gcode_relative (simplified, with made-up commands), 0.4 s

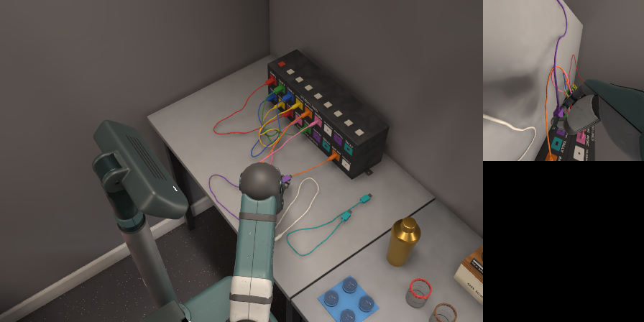R 496 452 68, 79 7 -61, -8 100 0, 6, tips 19 33 124, 15 63 125, 7 45 63. Base. Camera -132 -382 1497, 30 54 -78, 83 -55 -6

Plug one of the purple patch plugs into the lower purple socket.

G91 G1 X96.0 Y37.2 Z2.1 A0.1 B0.7 C-3.8 S0.0
M100 (thumb) -0.1 5.2 -1.5
M100 (index) 1.0 -4.9 -1.5
